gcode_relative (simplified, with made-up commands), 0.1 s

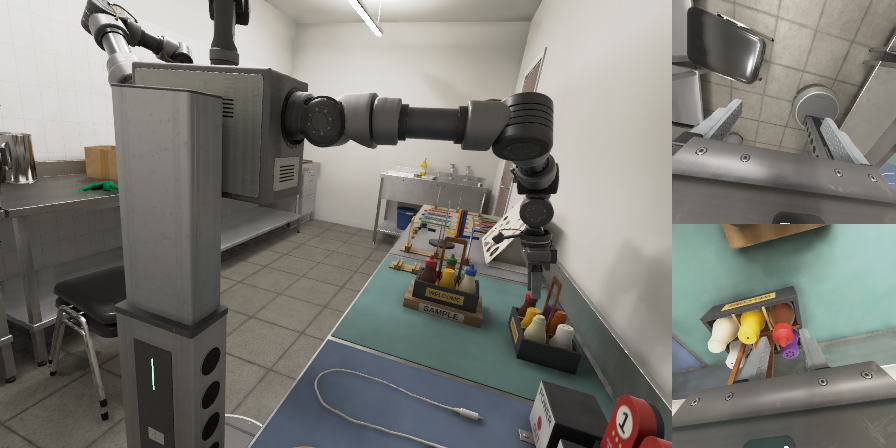R 287 -783 124, -1 -20 -98, 100 -2 0, 41. L 416 477 387, 0 0 -100, 0 -100 0, 110. Base. Camera -633 -534 462, 92 30 -27, 34 -93 10

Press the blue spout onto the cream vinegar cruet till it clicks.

T1 G91 G1 X1.4 Y1.4 Z6.4
